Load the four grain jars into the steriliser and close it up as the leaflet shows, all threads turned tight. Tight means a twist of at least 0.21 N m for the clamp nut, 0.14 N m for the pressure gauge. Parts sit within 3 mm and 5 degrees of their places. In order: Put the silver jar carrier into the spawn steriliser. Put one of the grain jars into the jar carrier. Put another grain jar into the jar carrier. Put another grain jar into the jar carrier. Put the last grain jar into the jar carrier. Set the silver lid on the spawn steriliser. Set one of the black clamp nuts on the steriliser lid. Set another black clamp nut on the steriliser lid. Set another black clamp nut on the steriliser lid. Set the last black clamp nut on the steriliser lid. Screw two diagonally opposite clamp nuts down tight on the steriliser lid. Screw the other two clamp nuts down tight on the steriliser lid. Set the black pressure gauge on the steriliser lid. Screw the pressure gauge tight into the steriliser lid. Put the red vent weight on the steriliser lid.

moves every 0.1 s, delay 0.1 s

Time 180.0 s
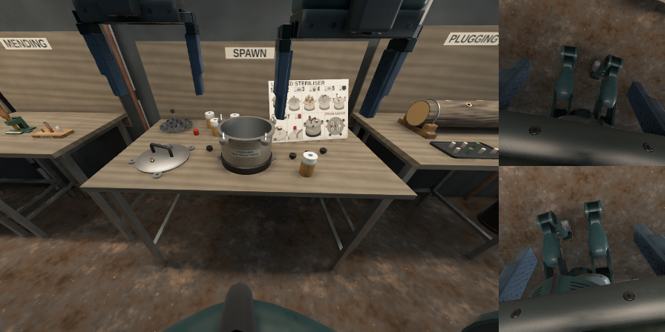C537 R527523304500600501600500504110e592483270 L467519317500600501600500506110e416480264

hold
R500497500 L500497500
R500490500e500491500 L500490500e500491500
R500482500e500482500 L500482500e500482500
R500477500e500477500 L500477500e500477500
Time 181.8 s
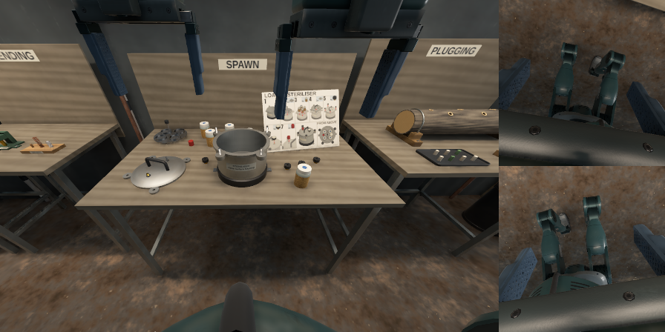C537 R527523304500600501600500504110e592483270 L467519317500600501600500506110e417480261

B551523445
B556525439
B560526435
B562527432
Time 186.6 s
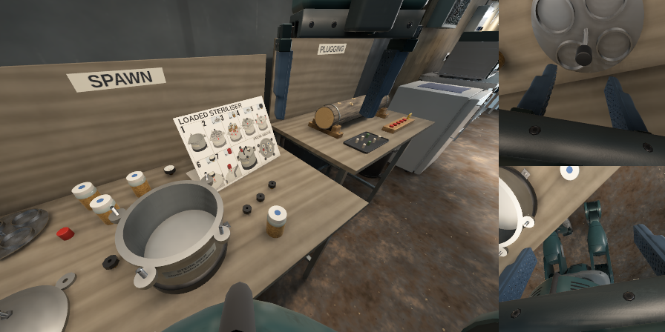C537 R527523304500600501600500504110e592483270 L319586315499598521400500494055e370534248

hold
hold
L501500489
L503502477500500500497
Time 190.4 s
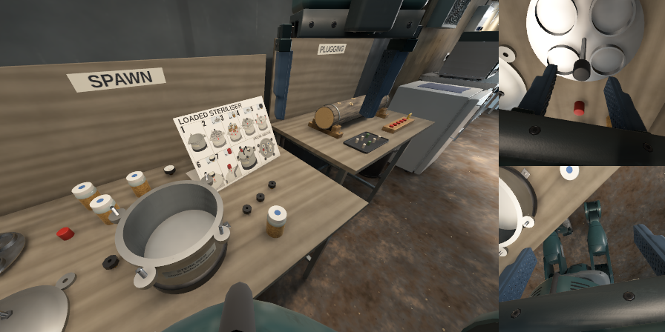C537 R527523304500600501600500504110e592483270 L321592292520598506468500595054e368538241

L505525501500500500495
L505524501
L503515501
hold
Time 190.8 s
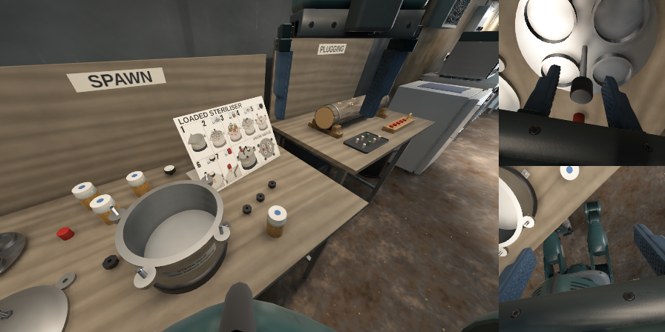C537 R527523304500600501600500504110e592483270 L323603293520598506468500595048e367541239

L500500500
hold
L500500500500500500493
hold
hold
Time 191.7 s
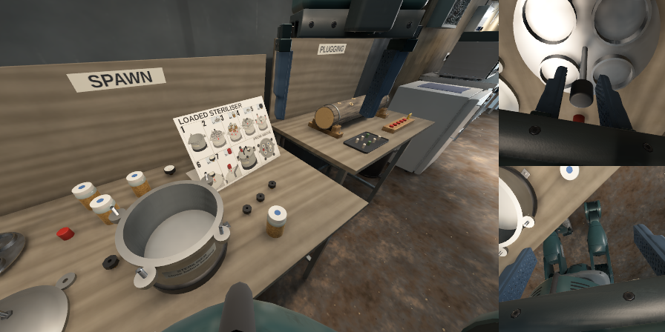C537 R527523304500600501600500504110e592483270 L323603293520598506468500595029e367541239

L500500500500500500493
hold
L500500500500500500493
hold
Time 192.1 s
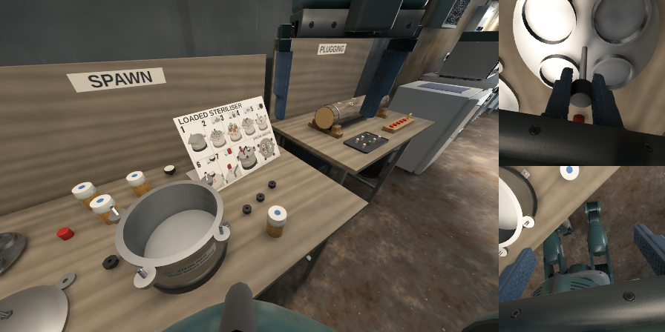C537 R527523304500600501600500504110e592483270 L323603293520598506468500595022e367541239

hold
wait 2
L500485500
L501469501
L507455504
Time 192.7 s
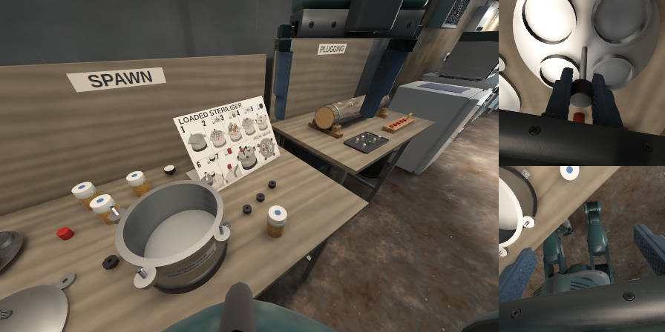C537 R527523304500600501600500504110e592483270 L323599293520598506468501595022e367541238

L514450506
L522452510
L530457514
L537464518
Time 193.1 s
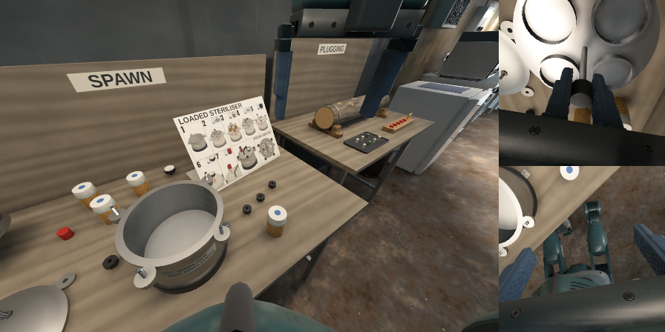C537 R527523304500600501600500504110e592483270 L330580296520598506467500595022e367539237

L541469520500500500500
L543475522
L545479523e502492505
L547483523e502490507
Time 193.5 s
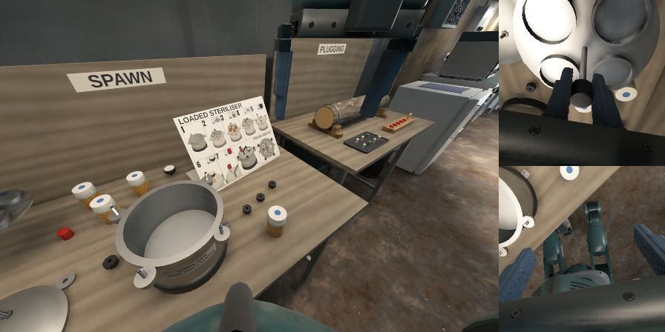C537 R527523304500600501600500504110e592483270 L347568305519598506467500594022e367537237

L548484522e503489507
L549485520500501500500
L550485519
L551485516
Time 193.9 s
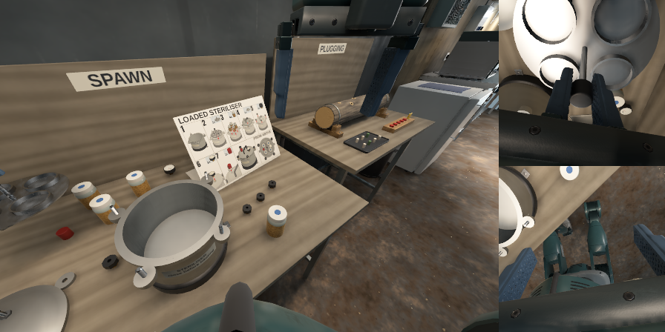C537 R527522304500600501600500504110e592483270 L368561314519598506468500595022e368532240

L551485513
L551485509
L552485506
L553485503
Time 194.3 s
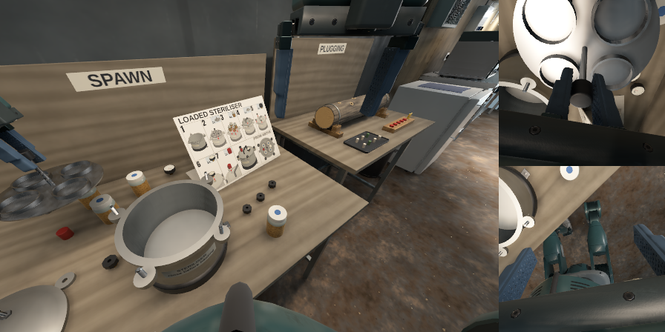C537 R527522304500600501600500504110e592483270 L390555319519598506468500595022e370528245

L553485501e507484512
L552485497e507483510
L552484494e508484511
L551486491e509485511
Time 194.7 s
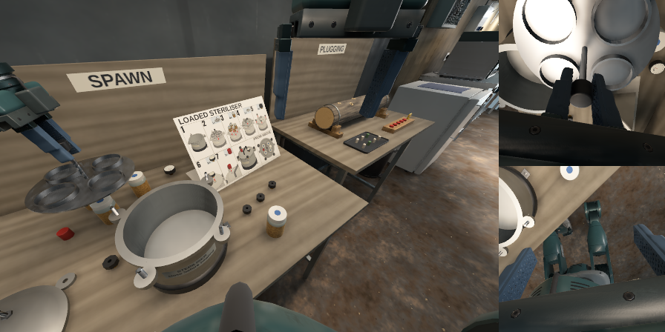C537 R527523304500600501600500504110e592483270 L412550319520598507468500595022e373522250

L552487489e510483511
L552488488
L552491488
L551499488
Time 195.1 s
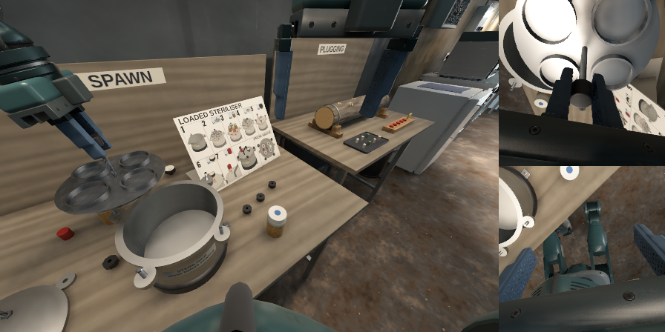C537 R527523304500600501600500504110e592483270 L434545315520598507468500595022e377515256

L551507488
L545520489e513490515
L536532491e510495513
L521538495501500500500
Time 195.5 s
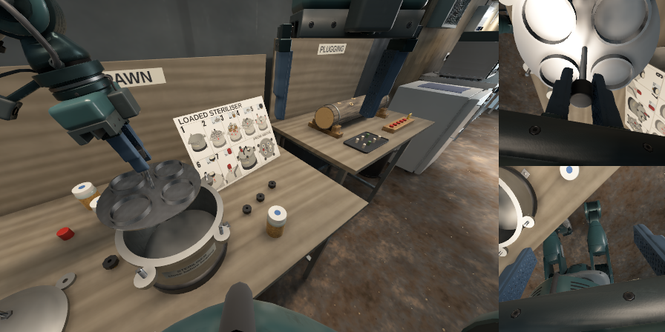C537 R527523304500600501600500504110e592483270 L455551310520598507468500595022e383510263

L509536498
L502522500
hold
hold
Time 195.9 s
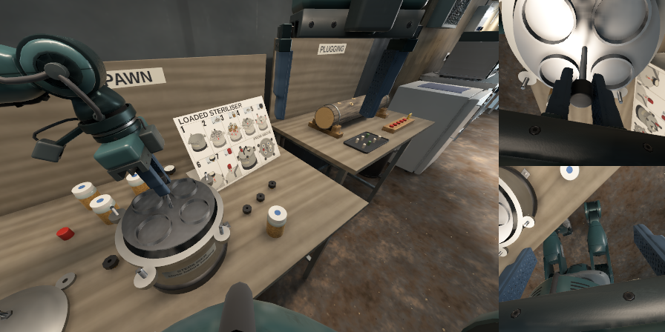C537 R527523304500600501600500504110e592483270 L459563309520598507468499595022e384512266

L499499500
hold
L500502499499501500500
L501506497499501499500
L500512498
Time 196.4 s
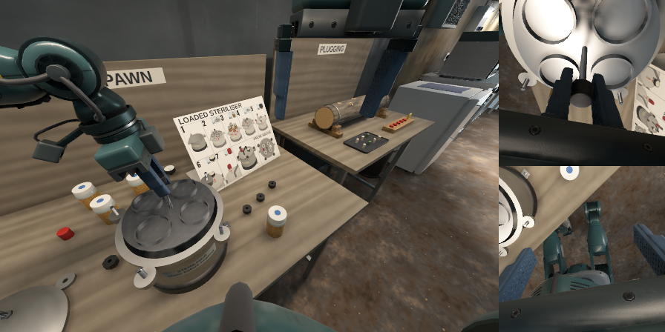C537 R527523304500600501600500504110e592483270 L459564309520598506469500595022e384513266

L500518499
L500526500
L500532500e499509504
L499535500e499509504
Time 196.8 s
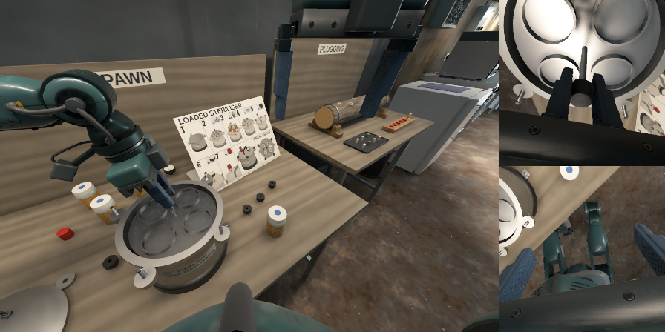C537 R527523304500600501600500504110e592483270 L459573308521598506469500595022e383516267

L500535500
L500533499
L500529499
L500521500
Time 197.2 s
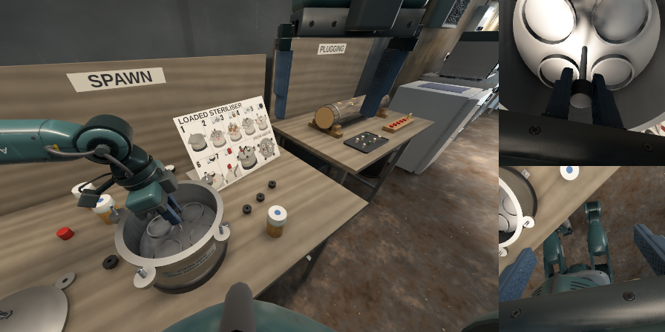C537 R527523304500600501600500504110e592483270 L459588308521598506469500595022e382520269

L500515500
L500507500
hold
hold
L499502499500500500521
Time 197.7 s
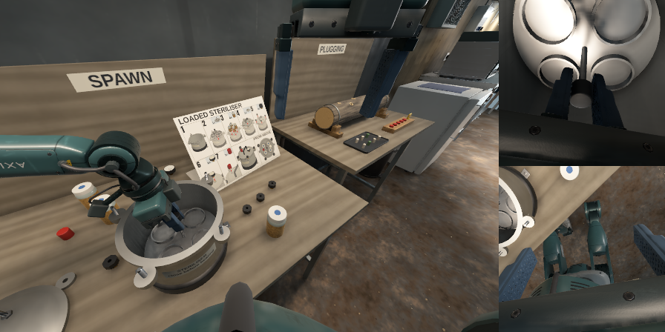C537 R527523304500600501600500504110e592483270 L459593308521598506469500595022e382523271

hold
hold
hold
hold
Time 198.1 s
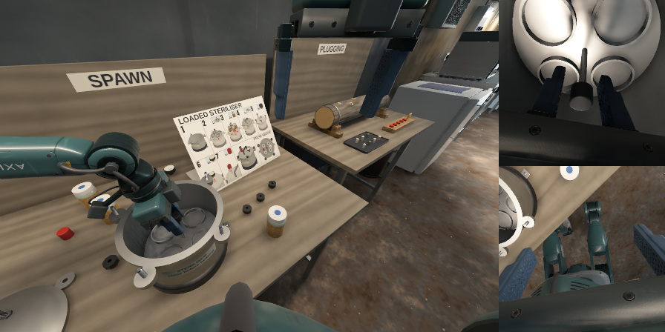C537 R527523304500600501600500504110e592483270 L459593308521598506469500595042e382523270

hold
L500486501
L500470501e501486494
L499457501500502501503
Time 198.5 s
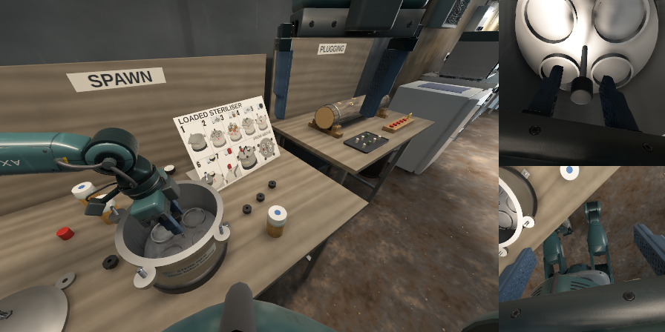C537 R527523304500600501600500504110e592483270 L459590308521598507469500595043e382523270

L495452501500504503508
L484451506500507504500
L471456511500510504505
L458474517500510504500
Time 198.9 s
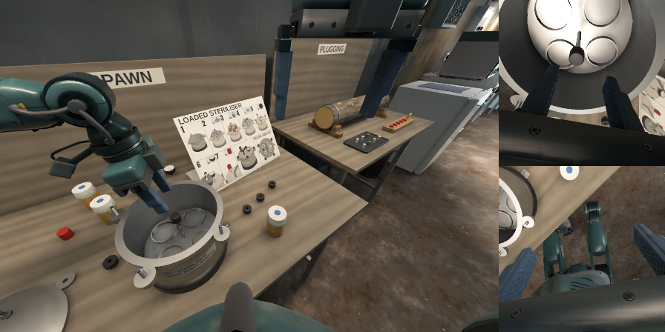C537 R527523304500600501600500504110e592483270 L454570310517598505476499597055e382516266

L449492521500510504504e489507485
L445508522500508504500
L445515522500507504504
L446519522500507504500
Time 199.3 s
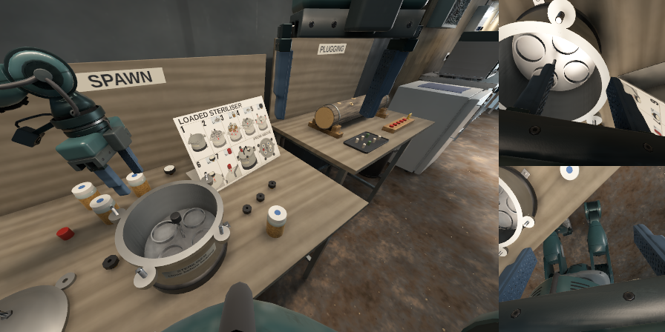C537 R527523304500600501600500504110e592483270 L433567318513599504489498599063e378519260

L446520522500507504503
L446520522500507503500
L446519522500507503504e498507500
L447519522500507503500e500504502
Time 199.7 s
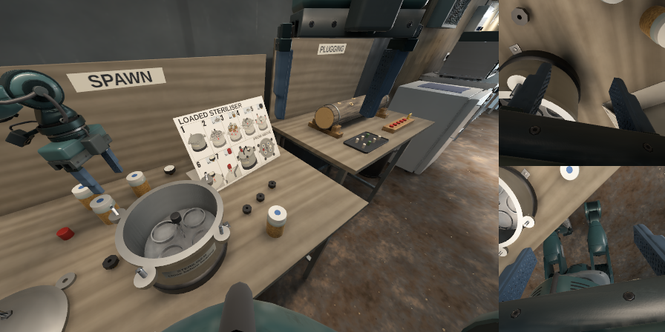C537 R527523304500600501600500504110e592483270 L410575327509600502500498600070e375526258

L447519523500507504504
L446520523500507504500
L446519523500507503503
L448519522500507503500
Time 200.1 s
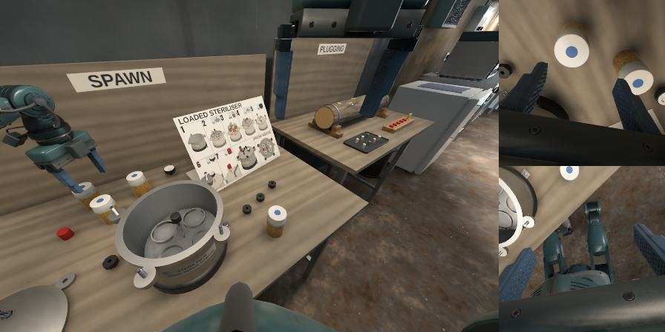C537 R527523304500600501600500504110e592483270 L387584336504600500510499600078e375528261

L450518522500506503503
L457516520500506503500
L466513516501505502500
L482507509
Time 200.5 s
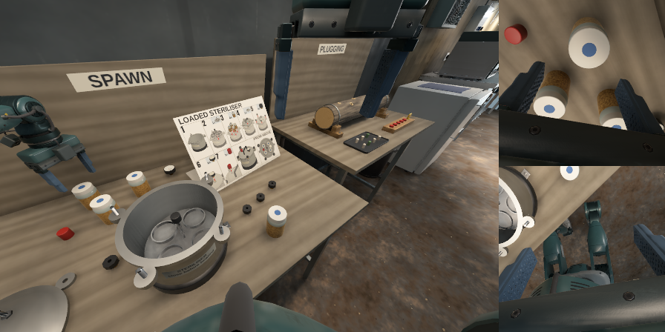C537 R527523304500600501600500504110e592483270 L367590344501600499519501598081e380531270

L494502504
L500500501500500501500
hold
L500502500500500501496
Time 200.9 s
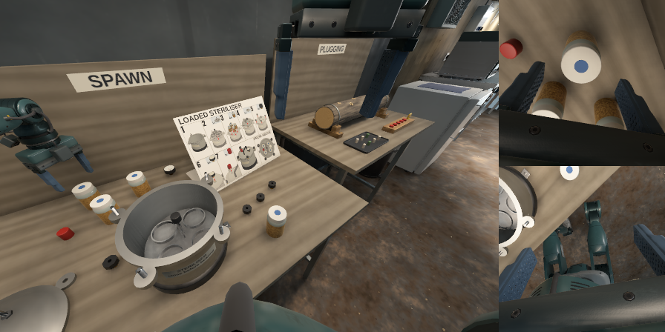C537 R527523304500600501600500504110e592483270 L363592346500600500520500598081e382533273

L499511500
L498521500500500500497
L498526500500500500500
L499526501
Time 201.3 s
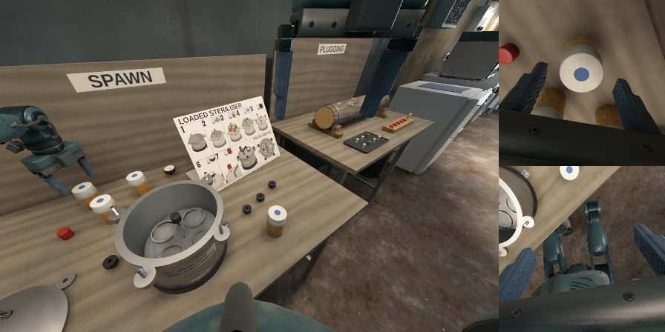C537 R527523304500600501600500504110e592483270 L363597346500600500520500598075e382535273

L500525500
L500523500e502505503
L500514500e501503502
Le500502499
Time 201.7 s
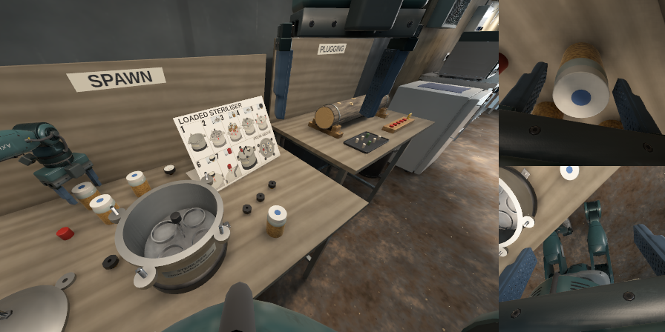C537 R527523304500600501600500504110e592483270 L363607346499600500520501598075e382538274

hold
L500501500
hold
L500500500500500500494
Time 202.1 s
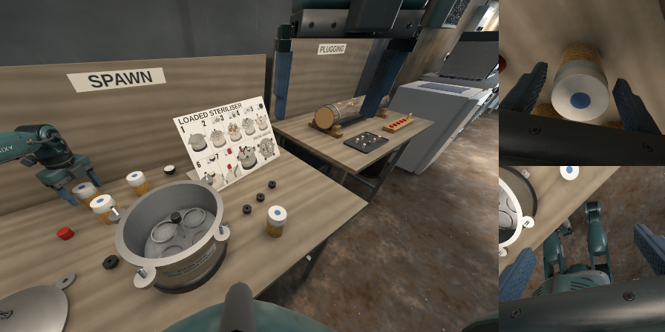C537 R527523304500600501600500504110e592483270 L363608346499600500520500598075e382539274

hold
L500500500500500500494
L500500500500500500494
L500500500500500500494
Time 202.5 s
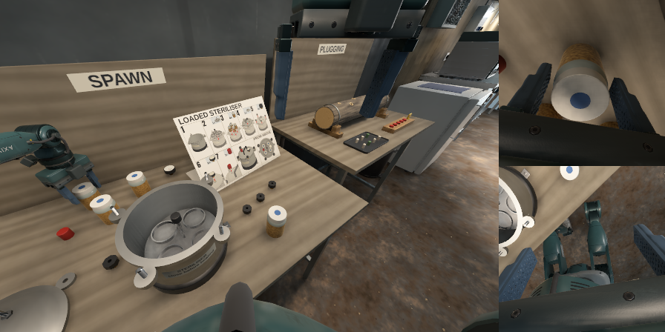C537 R527523304500600501600500504110e592483270 L363608346499600500520500598063e382539275

L500500500500500500494
L500500500500500500494
L500500500500500500494
L500500500500500500494
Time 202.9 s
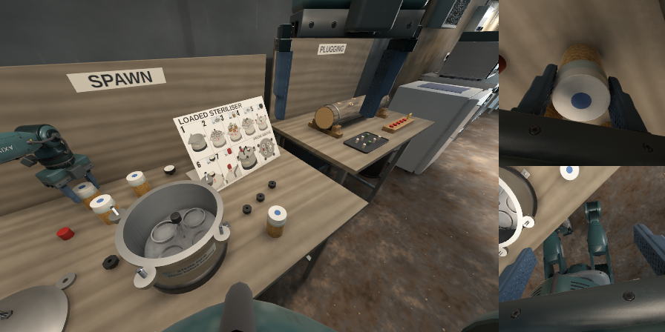C537 R527523304500600501600500504110e592483270 L363608346499600500520500598055e382539275

hold
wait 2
L501485500
L502468499
L506450498
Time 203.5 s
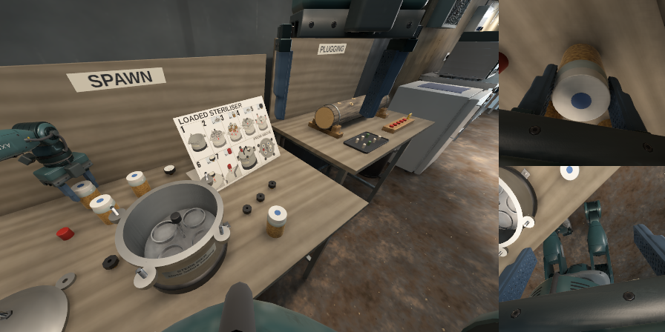C537 R527523304500600501600500504110e592483270 L363604346499600500520500598054e382538274

L512442494
L522443490e495473484
L532449485
L543458481
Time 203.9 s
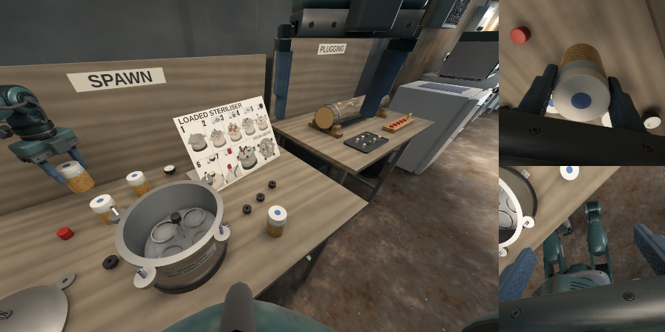C537 R527523304500600501600500504110e592483270 L370582343499600500520500598054e380529269

L550467478
L554474477
L555477477
L556478476499500500500
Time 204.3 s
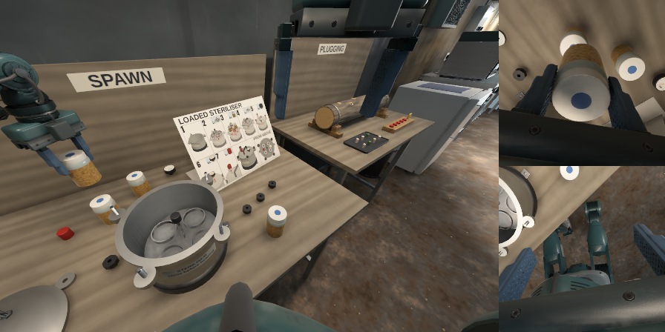C537 R527523304500600501600500504110e592483270 L391568334499600500520500598054e377523261

L557478475e503487497
L556478476e506483500
L556479476
L557480475500500500500
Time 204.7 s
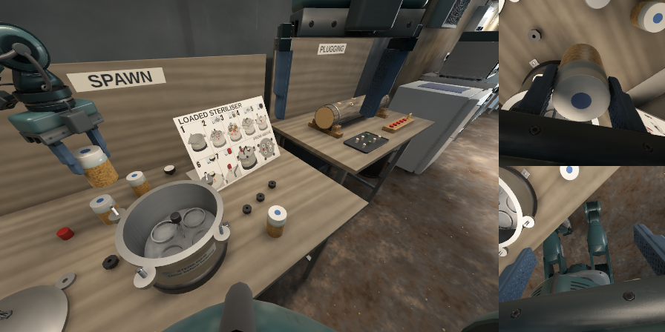C537 R527523304500600501600500504110e592483270 L414559324499600500520500598054e378518259

L556484475
L554498476
L550514478e512490512
L534531486e507499511
